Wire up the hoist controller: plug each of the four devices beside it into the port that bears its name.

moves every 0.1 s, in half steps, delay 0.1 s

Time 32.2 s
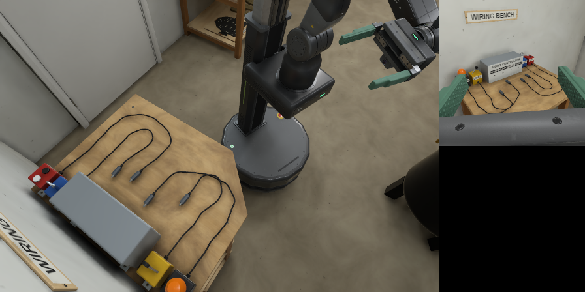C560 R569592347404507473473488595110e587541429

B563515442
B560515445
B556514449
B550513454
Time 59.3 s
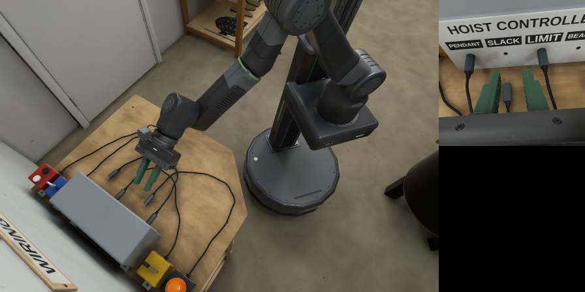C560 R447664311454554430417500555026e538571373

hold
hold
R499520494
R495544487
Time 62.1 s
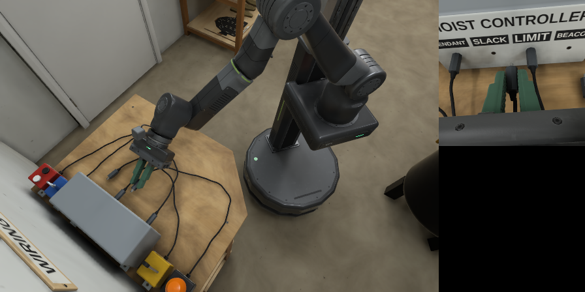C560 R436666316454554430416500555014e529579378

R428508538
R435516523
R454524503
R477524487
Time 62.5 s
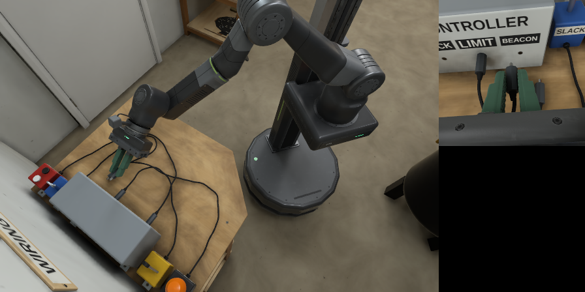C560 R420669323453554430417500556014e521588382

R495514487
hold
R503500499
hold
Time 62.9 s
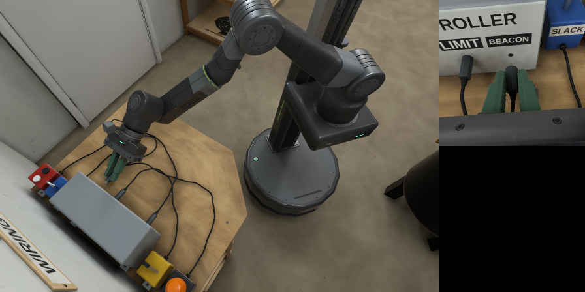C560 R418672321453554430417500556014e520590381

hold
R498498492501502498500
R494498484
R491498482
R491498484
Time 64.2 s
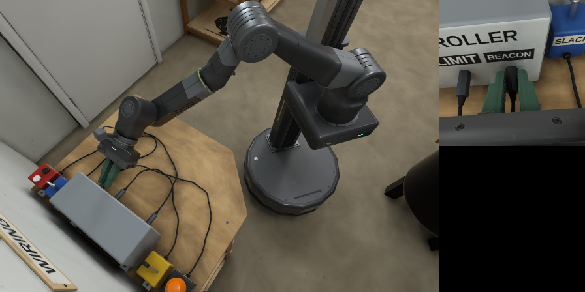C560 R415672316454556431417501556014e518595379

R503498502
R505498503
hold
hold
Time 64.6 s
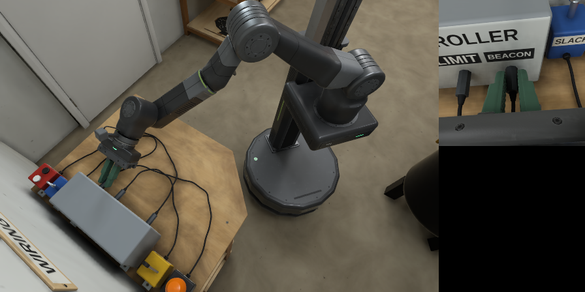C560 R415672316453555431418500557014e518594378

R506498502500500500512
hold
hold
hold
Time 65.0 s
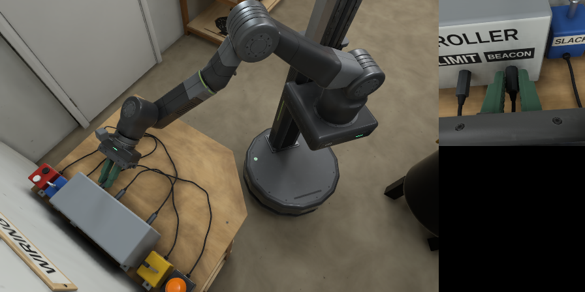C560 R415672316453555431418500557026e518593379

hold
hold
R506476509
R511456522500502500500
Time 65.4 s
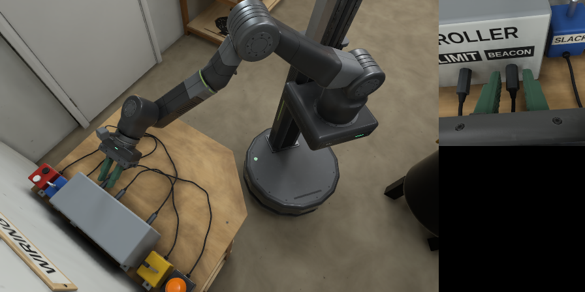C560 R415670317453555431418500557026e519592379

R515458545499512502500
R514474561499518502500
R509488557499518502500
R505500542499516502500
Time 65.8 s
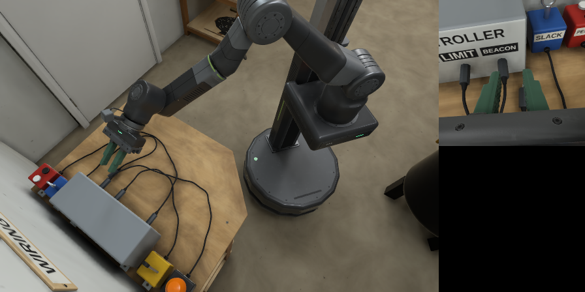C560 R418664329445553436424500565026e524583383

R502504521
hold
hold
hold
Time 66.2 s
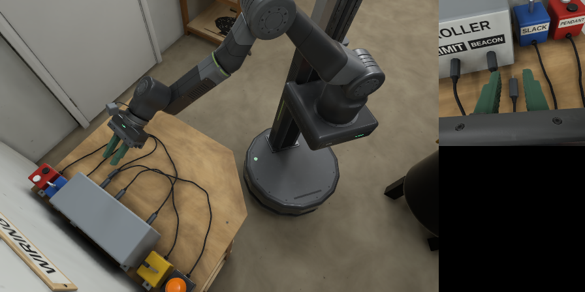C560 R418665332442553438427500568026e525582383

hold
hold
R504498498
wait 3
R489516498
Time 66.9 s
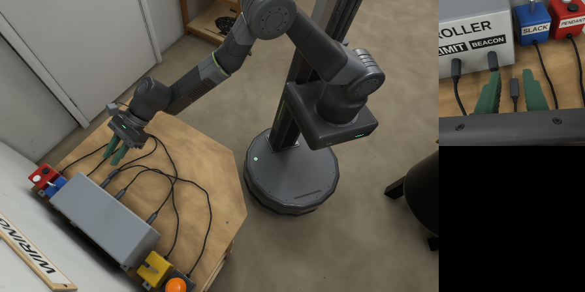C560 R418665331442553438427500568026e525582383

R476534496500502500500
R476546493
R485548490
R500540486
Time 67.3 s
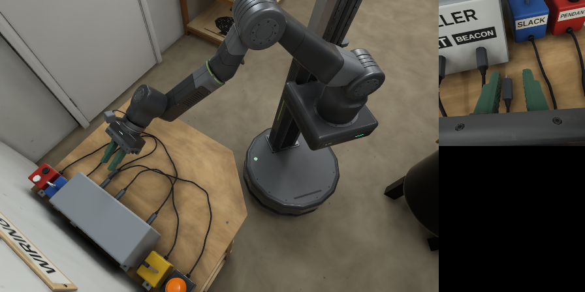C560 R413674330442553438427500569026e520590381

R511530484
R513524487
R507524493
R504516498
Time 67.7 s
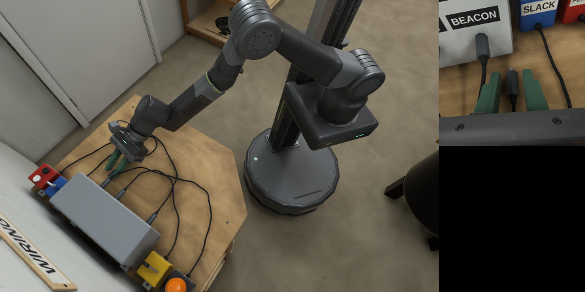C560 R415680328442553438427500569026e519593379

hold
hold
R503498499500500500474
hold
hold
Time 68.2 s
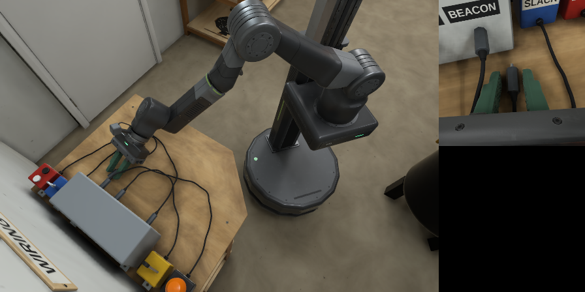C560 R415681327442553438427500569020e518593378

hold
hold
hold
R511474512
R520450524
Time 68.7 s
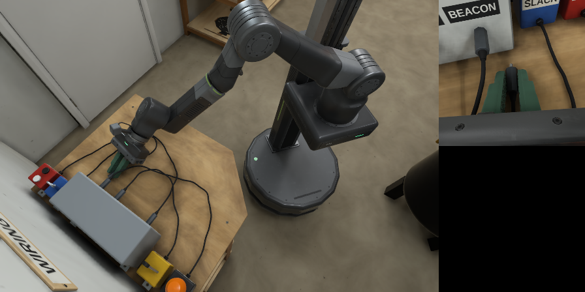C560 R415679328442553438427500569014e519592379

R532430524499498502500
R543432512500496500500
R559454478500492500500
R573480443500488500500
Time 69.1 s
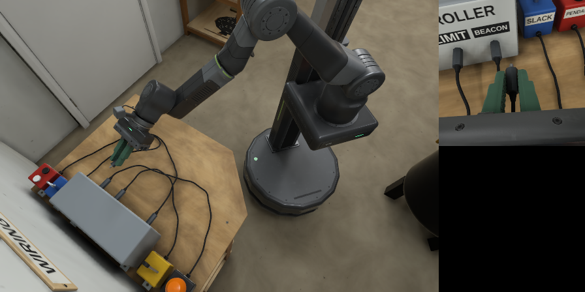C560 R424666330444553436425500566014e527580382

R579496423500488500500
R578500422500488500500
R570508422500488500500
R557514428500488500500
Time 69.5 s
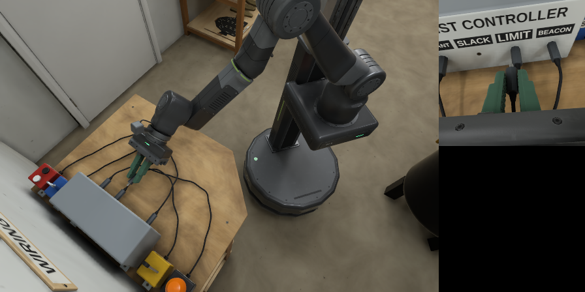C560 R440667313450553431419500559014e534575373

R527524443
R502528462
R495518482
hold
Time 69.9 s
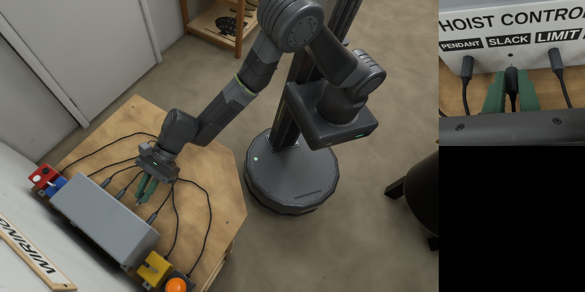C560 R443672304452553430418500557014e533578367

R502498501
hold
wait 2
R503498502
R502498504
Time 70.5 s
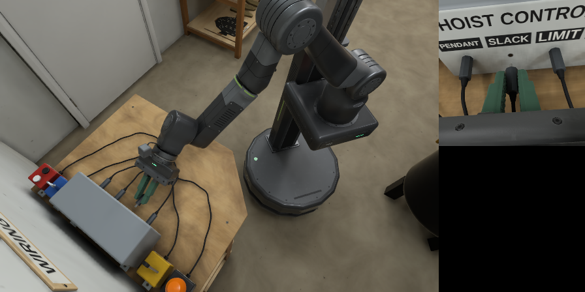C560 R443672304452553430418500557014e533578367

hold
hold
hold
R495498489
R491496482503498499500
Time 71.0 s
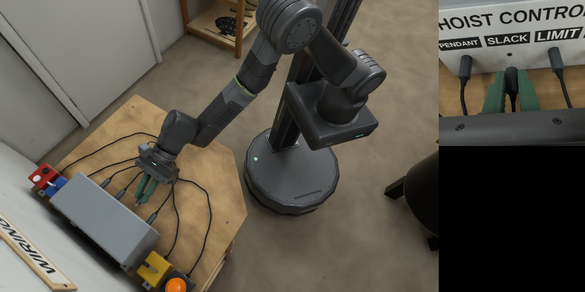C560 R443672304452553430418500557014e533579367

R490498479
R491498484500500500500
R491498484
R489498480
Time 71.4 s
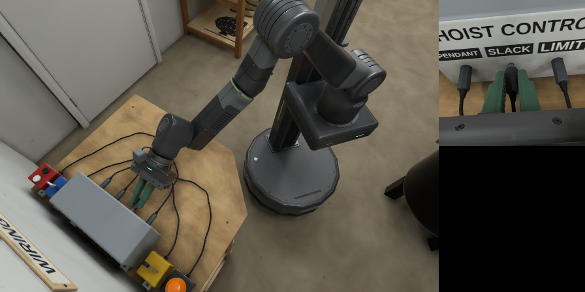C560 R440672300453554430417500556014e532581366

R486498478
R484498474
R488498479
R488498482
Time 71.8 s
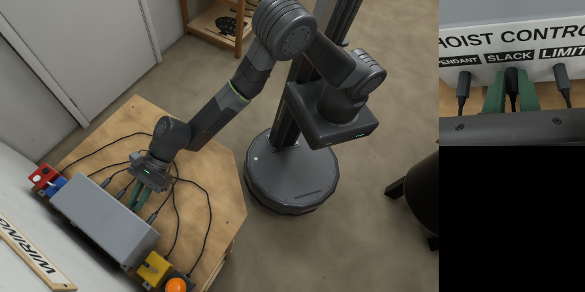C560 R439672299453555431417501556014e531582366

R492498490
R499498497
R502498501
R505498503
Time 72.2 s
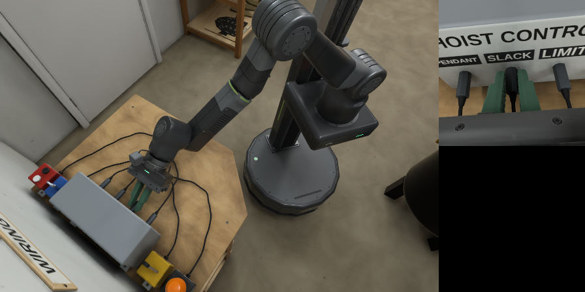C560 R439672299453554431417500556014e531581365

hold
hold
R503498502500500500512
hold
hold
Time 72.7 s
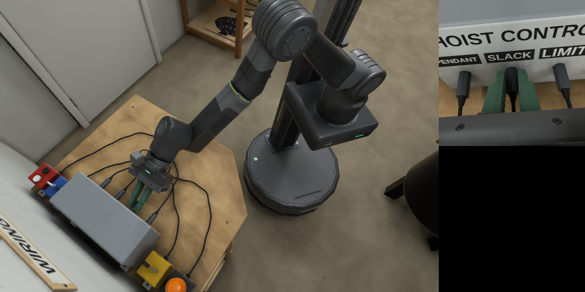C560 R439672299452554430417500556014e532581365

hold
hold
hold
R502498501
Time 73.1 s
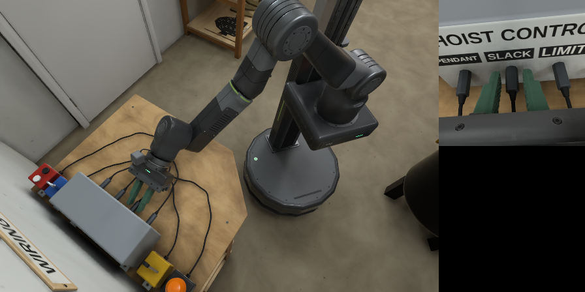C560 R440672300452554430417500556026e532581366

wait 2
R509474511
R516448523
R526432540
R533430552
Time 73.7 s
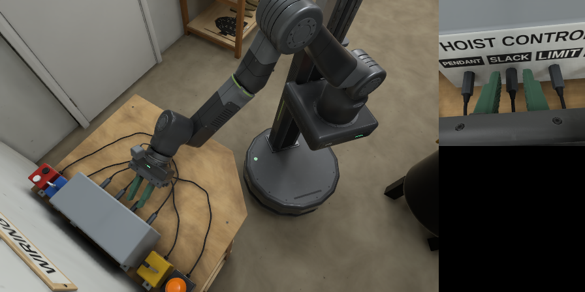C560 R442665303452553430417500556026e536574370

R533430561
R535434563
R530448552
R521464536
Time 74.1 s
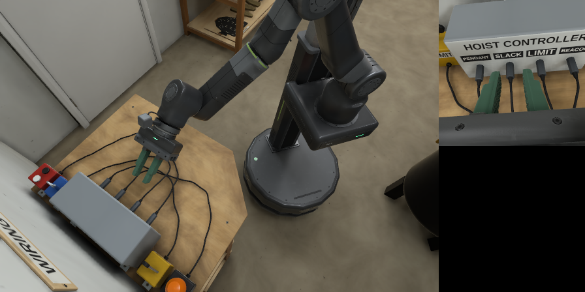C560 R449650316452553430418500557026e546563380

R510484517
R504494505
hold
hold
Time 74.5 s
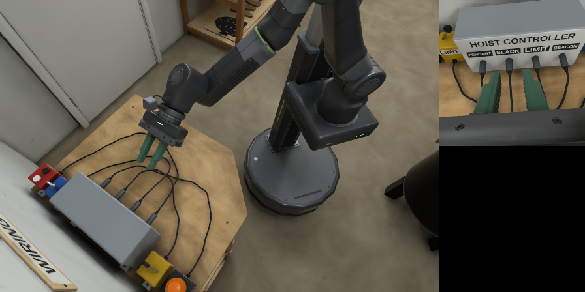C560 R450647320452554430417500556026e548561382

hold
hold
hold
hold
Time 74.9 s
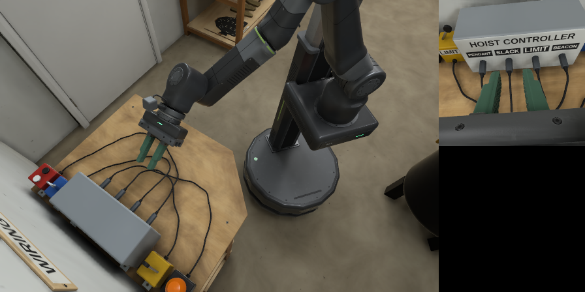C560 R450647320452554430417500556026e548561382

hold
hold
hold
hold
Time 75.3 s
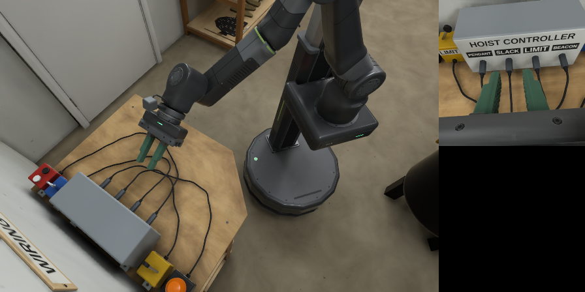C560 R450647320452554430417500556026e548561382

done
